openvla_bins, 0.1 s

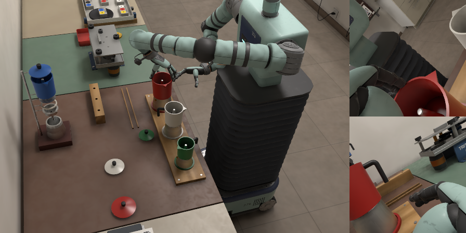R 47 -158 1718, -41 80 -43, -91 -32 27, 81, tips 13 -17 100, 17 93 103, 3 95 102. L -52 -165 1583, -5 71 71, -100 -7 -1, 80, tips 12 9 104, 17 -84 105, 3 -82 105. Base. Camera 1177, 4 -71 -70

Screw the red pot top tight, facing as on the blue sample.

128 128 128 128 128 128 255 128 128 128 128 128 128 128 128 128 128 128 128 128 128 128 205 127 137 130 128 123 128 128 125 129 128 128 128
